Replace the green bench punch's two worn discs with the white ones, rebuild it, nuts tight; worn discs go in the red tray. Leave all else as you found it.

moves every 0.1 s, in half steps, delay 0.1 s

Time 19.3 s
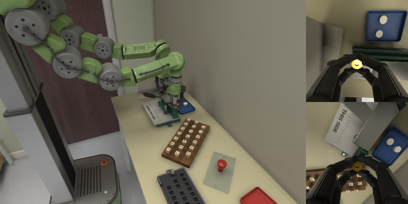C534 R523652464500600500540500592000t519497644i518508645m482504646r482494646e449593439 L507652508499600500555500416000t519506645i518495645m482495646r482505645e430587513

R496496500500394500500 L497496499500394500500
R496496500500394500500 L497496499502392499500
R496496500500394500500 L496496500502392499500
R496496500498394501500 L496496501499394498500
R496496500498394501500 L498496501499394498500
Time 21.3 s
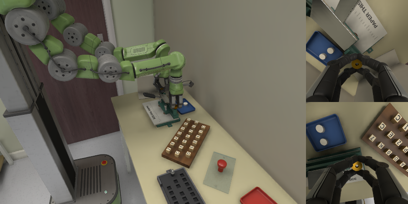C534 R523652464500600500525500403000t519496644i518507645m482504645r482493646e450584439 L507652508500600500404500529000t519506645i518495646m482494646r482505646e430593513

R496496500500394500500 L496496500500394500500
R496496500500400500500 L496496500500400500500
R496496500500436500500 L498498501500436500500
L496498501499476498500
L496496500
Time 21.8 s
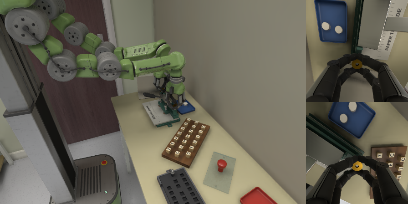C534 R523652464500600500586500448000t519496644i518507645m482504645r482493646e450581439 L507652508500600500411500454000t519506645i518495646m482495646r482505646e430593513

L496496500500500500500
hold
Rm500480489r500520489 Lt499489495i500516491m500517491r500483491
Rt499505497i500488494m500487493r500513493 Lt500494497i500510494m500510494r500490494
Rt499494500i500501499m500502498r500500498 L498498501500502500500t500504500i500497499m500498499r500503499
R496498500500502500500t500487502i500510502m500513501r500490501 L498498501500504500500t500511501i500488501m500489501r500512501
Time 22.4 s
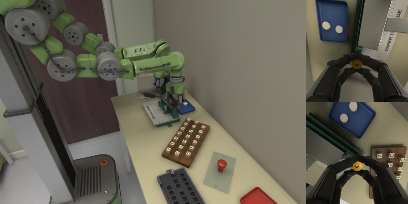C534 R523652464500600500585500448000t519496645i518507645m482504646r482493646e450581439 L507652508500600500411500454000t519506645i518495645m482494646r482505645e430593513

R496498500500506500500t500487502i500510502m500513501r500489501 L496496500500504500500t500511501i500487501m500488501r500512501
R497496499500510500500t500488502i500511502m500512502 L496496500499508498500i500488502r500512502
R497496499500518500500t500495501i500505501m500506501 L496498501500518500500i500495501r500505501
R498498501499550498500t500499500i500502500 L498500501500550500500
R498498501499584498500t500501500 L498500501500584500500
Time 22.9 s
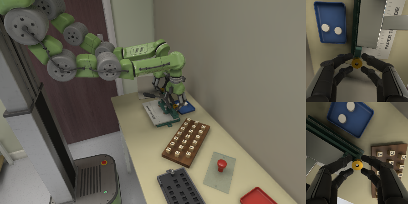C534 R523652464500600500581500442021t519481647i518518647m482518647r482482647e450581439 L507652508500600500408500461020t519518646i518482647m482482646r482518647e430593513

R498498501500602500500 L498500501500604500500
R497498499500606500500 L498498501500606500500
R497498499500606500500 L496498500500606500500
R496498500500606500500 L496496500500608500500
R496498501500606500500 L497498499500608500500
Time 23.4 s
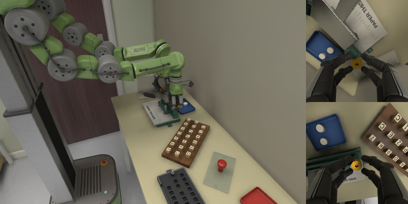C534 R523652464500600500497500400020t519482646i518518647m482518647r482482647e450585439 L507652508500600500417500555020t519518646i518482647m482482646r482519647e430592513

R498498501500608500500 L498498501500606500500
R498498501499606498500 L498498501500606500500
R497498499499606498500 L496498501500606500500
R496498500500606500500 L496498501500606500500
R498498501500606500500 L498498501499608498500
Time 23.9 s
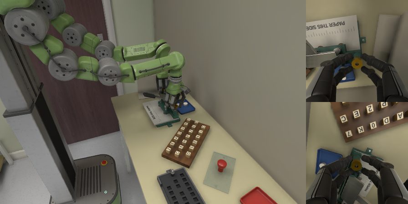C534 R523652464500600500415500447020t519482646i518519647m482518647r482482646e449588439 L507652508500600500500500600020t519518646i518482647m482482646r482519647e430591513

R498498501500606500500 L497498499500608500500
R498498501500606500500 L496498500500606500500
R497498499500606500500 L498498501500606500500
R497498499500606500500 L498498501500606500500
R496498500500606500500 L497498499500606500500
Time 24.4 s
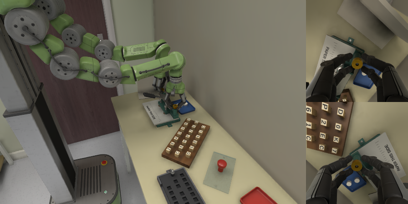C534 R523652464500600500405500532020t519482646i518519647m482518647r482482646e450590439 L507652508500600500577500563020t519518646i518482647m482482646r482519647e430590513

R496498501500606500500 L496498500499608498500
R498498501500606500500 L496498501499606498500
R498498501500606500500 L496498501500606500500
R498498501500606500500 L498498501500608500500
R496498500500606500500 L498500501500608500500
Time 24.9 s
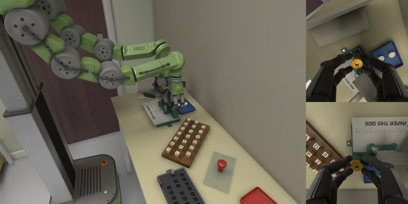C534 R523652464500600500473500596020t519482646i518519647m482518647r482482646e450592439 L507652508500600500596500471020t519518646i518482647m482482646r482519647e430589513

R497498499500606500500 L498498501500606500500
R497498499500606500500 L496498500499606498500
R498498501500606500500 L496498500499606498500
R496498501499606498500 L498498501500606500500
R496498501499606498500 L498498501500606500500
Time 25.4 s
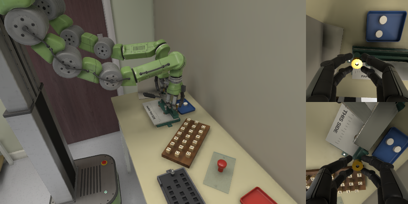C534 R523652464500600500565500576020t519482646i518518646m482518647r482482646e450593439 L507652508500600500529500404020t519518646i518482647m482482646r482518647e430587513

R497498499500606500500 L498498501500608500500
R499498498500606500500 L496498501500608500500
R497498499500600500500 L497498499500600500500
R496498500500564500500e503502501 L497498499499562498500e504482500
L496498501499524498500
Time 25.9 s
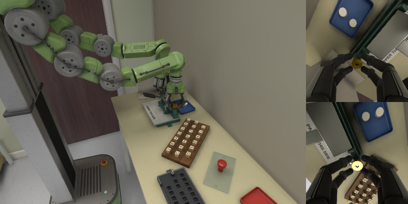C534 R523652464500600500599500484020t519482646i518518647m482518647r482482646e450594439 L507652508500600500433500426020t519518646i518482647m482482646r482518647e430583513

L496498501500504500500
R498498501
hold
Rt500503500i500497500m500497500r500502500 Lt500498500i500503500m500502500r500497500
Rt500505500i500495500m500495500r500505500 Lt500495500i500506500m500504500r500495500
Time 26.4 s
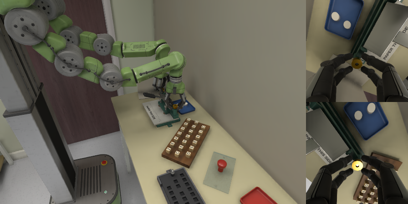C534 R523652464500600500598500481020t519482646i518518647m482518647r482482646e450594439 L507652508500600500430500429020t519518646i518482647m482482646r482518647e430582513

Rm500495500 L496498501500498500500r500494500
Rt500505500i500495500m500495500r500505500 Lt500495500i500506499m500504500r500494499
R496498500499498498500t500505500i500495500m500495500r500505500 L498498501500498500500t500495500i500506499m500504500r500494499
R497498499499496498500t500505500i500495500m500495500r500505500 L498498501500496500500t500495500i500505500m500504500r500495500
R498498501500494500500t500505500i500499500m500495500r500505500 L496498500500494500500t500495500i500504500m500504500r500496500
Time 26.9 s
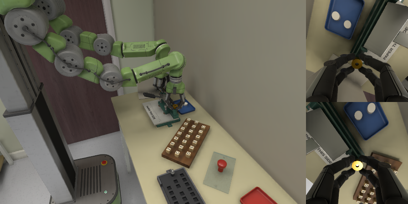C534 R523652464500600500598500481007t519489646i518513647m482512647r482488647e450594439 L507652508500600500431500428006t519511646i518489646m482487646r482511646e430582513

R498498501500494500500t500505500m500495500r500505500 L496498500500492500500t500495500i500505500m500504500r500495500
R496498500500484500500t500499500i500501499m500495500r500505500 L498498501500486500500t499500500m500504500r500494500
R496498500500450500500t500504498i500491497m500494497r500505497 L498498501500452500500i500505499m500505500
R497498499500416500500t500508496i500484494m500488494r500511494 L498498501500414500500t500495498i500507497m500505498r500494497
R498498501500398500500t500513494i500479491m500482490r500517491 L498498501500396500500t500487494i500513493m500513493r500487492
